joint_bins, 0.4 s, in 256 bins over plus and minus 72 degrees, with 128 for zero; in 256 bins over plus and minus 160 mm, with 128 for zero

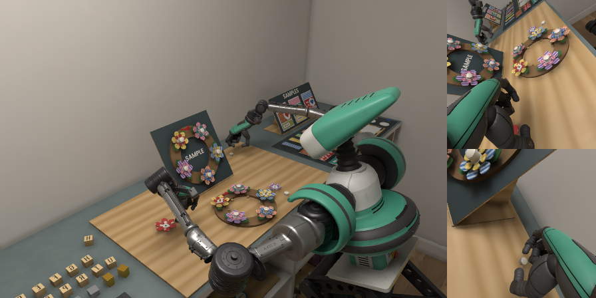R joints 122 41 -98 70 106 -58 -10, 706 -180 69, -1 0 -100, 79 61 -1, 16, tips 17 25 106, 17 69 107, 6 43 74, -10 40 66, -22 39 60. L joints 107 84 -72 99 125 -86 -56, 483 346 95, 0 -2 -100, -26 97 -2, 29, tips 16 -17 107, 16 -76 107, 7 -44 74, -9 -40 66, -21 -39 59. Torso joints 110. Base. Camera -261 983 829, 60 -66 -45, -75 -67 -2

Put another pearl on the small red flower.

122 113 127 100 130 131 124 41 128 128 128 128 128 128 128 128 128 128 128 128 128 128 128 128 128 128 128 128 128 128 75 128 128 128 128 128 128 128 128 128 128 128 128 128 128 128 129 128 128 128
